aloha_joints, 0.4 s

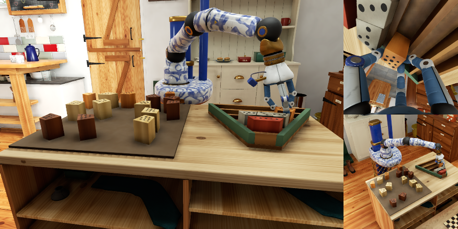R joints -20 64 41 49 -29 63 -126, 588 432 80, 7 27 -96, -99 12 -4, 32, tips 0 -47 147, 11 6 146, -10 6 147. Torso joints 480. Base. Camera 1319 192 285, -94 -16 -30, -17 99 -2
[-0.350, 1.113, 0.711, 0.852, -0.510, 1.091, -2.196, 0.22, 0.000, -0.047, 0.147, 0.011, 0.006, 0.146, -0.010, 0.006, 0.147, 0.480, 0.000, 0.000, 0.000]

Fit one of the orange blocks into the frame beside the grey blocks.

[-0.350, 1.115, 0.711, 0.849, -0.511, 1.093, -2.198, 0.30, 0.000, -0.037, 0.146, 0.024, 0.013, 0.143, -0.024, 0.013, 0.145, 0.480, 0.000, 0.000, 0.000]
